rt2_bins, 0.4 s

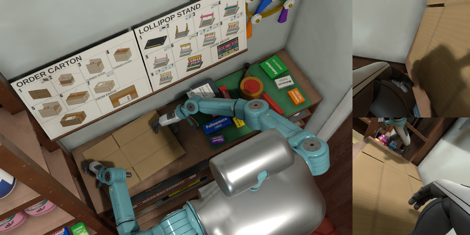R 526 80 43, -2 19 -98, 38 91 17, 70, tips 15 4 124, 21 89 126, 4 89 125. L 476 463 32, -4 50 -87, -99 -15 -4, 69, tips 15 -5 124, 21 -89 126, 4 -89 125. Base. Camera -154 285 1648, 40 -16 -90, -46 -89 -5

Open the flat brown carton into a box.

0 128 127 112 128 128 128 69 128 128 128 128 128 128 128 128 128 128 128 115 128 128 128 71 128 128 128 128 128 128 128 128 128 128 128 128
